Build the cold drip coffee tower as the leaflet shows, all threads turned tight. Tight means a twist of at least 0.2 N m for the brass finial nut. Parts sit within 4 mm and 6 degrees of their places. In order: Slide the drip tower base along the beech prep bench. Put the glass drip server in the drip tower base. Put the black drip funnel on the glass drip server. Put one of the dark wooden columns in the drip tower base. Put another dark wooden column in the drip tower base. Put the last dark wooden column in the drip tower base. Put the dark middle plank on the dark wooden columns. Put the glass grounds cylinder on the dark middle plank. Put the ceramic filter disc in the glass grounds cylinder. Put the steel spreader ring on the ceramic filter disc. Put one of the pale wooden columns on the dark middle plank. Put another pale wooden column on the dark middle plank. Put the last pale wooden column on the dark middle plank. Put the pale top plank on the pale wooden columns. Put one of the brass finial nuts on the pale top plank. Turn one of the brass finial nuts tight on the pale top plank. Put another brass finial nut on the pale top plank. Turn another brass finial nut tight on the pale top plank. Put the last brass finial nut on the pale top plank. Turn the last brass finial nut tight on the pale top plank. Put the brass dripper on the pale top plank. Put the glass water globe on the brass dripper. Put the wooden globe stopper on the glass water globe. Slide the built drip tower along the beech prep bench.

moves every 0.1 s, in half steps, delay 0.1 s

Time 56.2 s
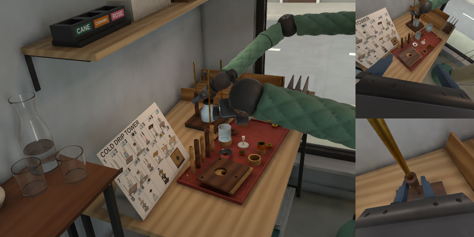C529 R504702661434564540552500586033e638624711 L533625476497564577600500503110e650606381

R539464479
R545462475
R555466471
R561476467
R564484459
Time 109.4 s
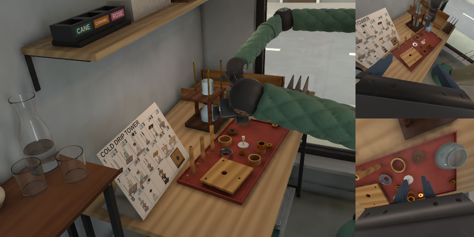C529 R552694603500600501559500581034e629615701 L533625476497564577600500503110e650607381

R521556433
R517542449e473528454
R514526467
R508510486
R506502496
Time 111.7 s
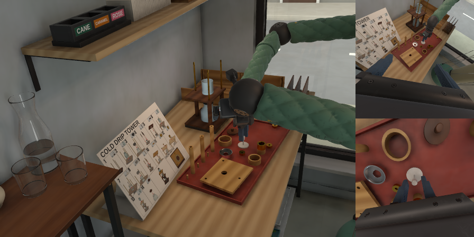C529 R557719586500600500559500581034e623629690 L533625475497564577600500503110e650606381

hold
hold
hold
hold
R502496501499500502494
hold
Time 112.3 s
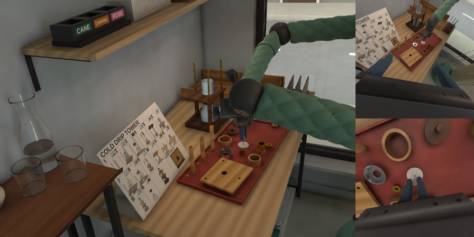C529 R557719586500600500559500581013e623629690 L533625476497564577600500503110e650606381

hold
hold
R503480503
R502462505
R497446518
R492436531
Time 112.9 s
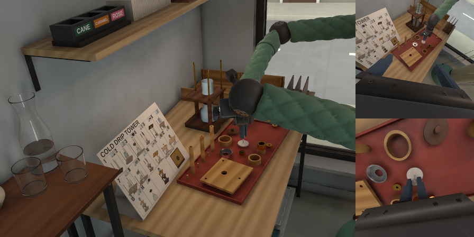C529 R557714587500600499559501581013e624626692 L533625475497564577600500503110e650606381

R485424548
R480416559
R477410566
R474410569e512452522
R471410570
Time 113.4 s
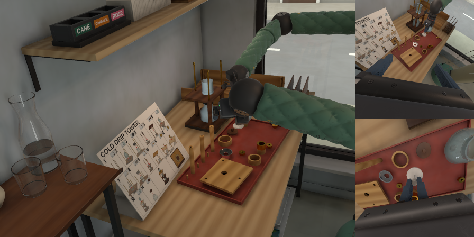C529 R552694601500600499559501581013e629614701 L533625476497564577600500503110e650607381

R471414570
R469416571
R465418574
R463420575
R460424577
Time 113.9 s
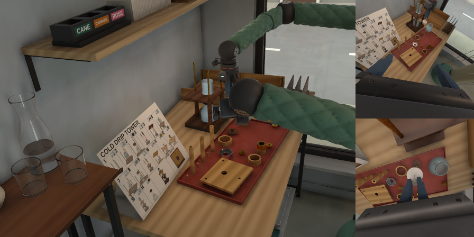C529 R543673619500600499559501581013e635604708 L533625475497564577600500503110e650607381

R457428578
R453436578502500501500
R449442583
R445450581e484480481
R450470575
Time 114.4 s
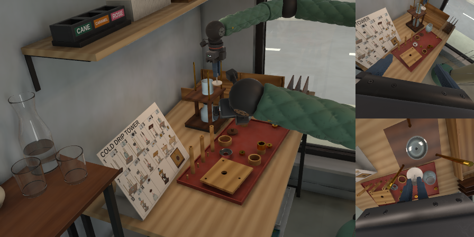C529 R531658637500600500559500581013e637599710 L533625476497564577600500503110e650607381

R458492561
R473514539
R489522517
R500518504
hold
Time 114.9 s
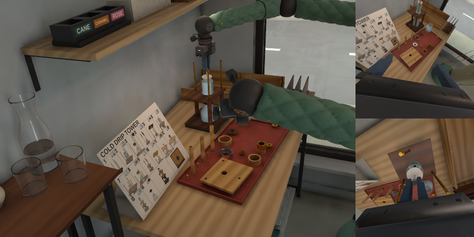C529 R521658650500600500559500581013e636599709 L533625476497564577600500503110e650607381

hold
hold
hold
hold
hold
R504500502
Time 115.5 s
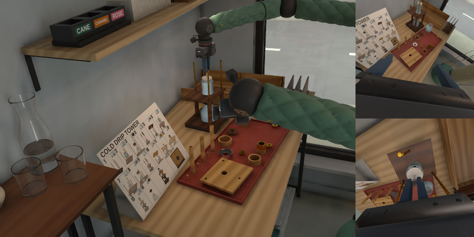C529 R521658650500600500559500581013e636599709 L533625475497564577600500503110e650607381

R504504502
R504508502
R504508502499500497500
R504508502
R502508501
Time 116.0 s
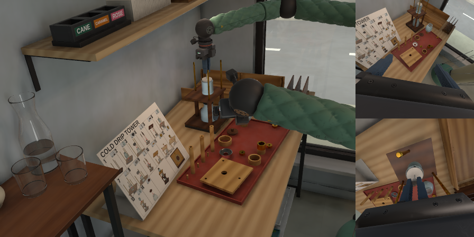C529 R522660650501600500559500581013e636600709 L533625475497564577600500503110e650607381

R502510501
R504510502
R504508502
R504508502
R504508502
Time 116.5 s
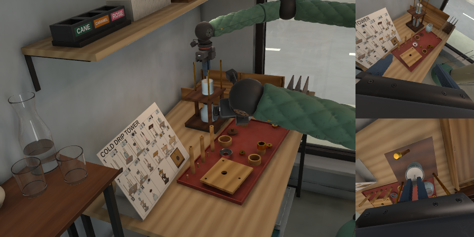C529 R522663650501600500559500581013e635602708 L533625476497564577600500503110e650607381

R504510502
R504510502
R502510501
R502508501
R504508502
